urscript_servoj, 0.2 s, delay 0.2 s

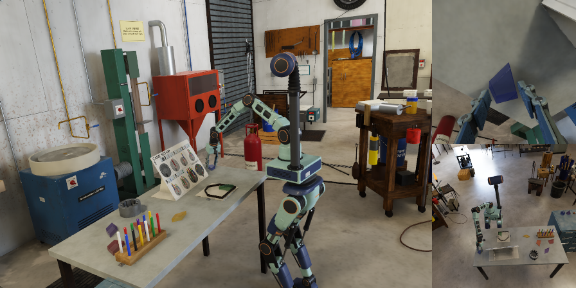R joints 14 57 27 83 -56 35 -117, 696 0 39, 33 -12 -94, 35 94 0, 55. Torso joints 390. Base. Camera -915 1631 850, 66 -70 -28, -74 -67 -8
servoj([0.2444, 0.9907, 0.4708, 1.4548, -0.9853, 0.6075, -2.0334])
rq_move(154)
set_torso([0.390])
set_base([0.000, 0.000, 0.0000])

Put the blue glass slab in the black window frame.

servoj([0.2466, 0.9908, 0.4725, 1.4562, -0.9865, 0.6052, -2.0402])
rq_move(191)
